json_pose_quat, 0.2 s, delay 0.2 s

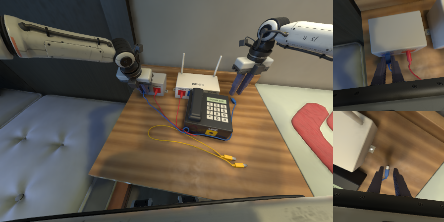R 557 -376 52, 0 0 -100, 11 -99 0, 29. L 607 74 42, 42 -10 -90, -23 -97 0, 14. Base. Head -4 50. Camera 147 -5 424, 64 -5 -77, -7 -100 0
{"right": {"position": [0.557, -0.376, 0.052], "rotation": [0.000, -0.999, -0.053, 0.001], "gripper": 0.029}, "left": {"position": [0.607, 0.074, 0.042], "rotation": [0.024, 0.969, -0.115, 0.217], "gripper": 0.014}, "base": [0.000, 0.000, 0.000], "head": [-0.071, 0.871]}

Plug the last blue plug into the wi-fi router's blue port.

{"right": {"position": [0.557, -0.374, 0.032], "gripper": 0.023}, "left": {"position": [0.606, 0.074, 0.042], "rotation": [0.024, 0.969, -0.115, 0.218], "gripper": 0.000}}
